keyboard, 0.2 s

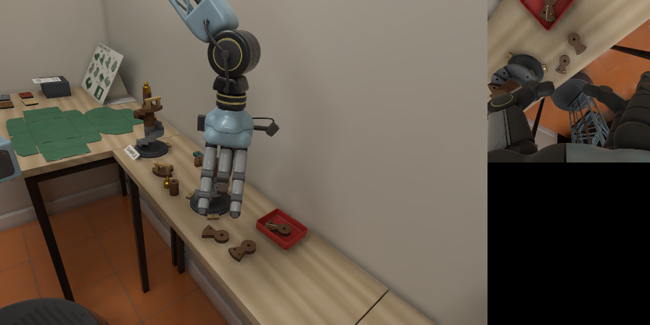R -10 380 557, -1 100 -8, -4 -8 -100, 48, tips 0 -37 158, 30 125 157, 0 35 161, -30 122 159. Camera 550, 4 50 86, 100 -9 0

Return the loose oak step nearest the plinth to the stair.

> f45 e6
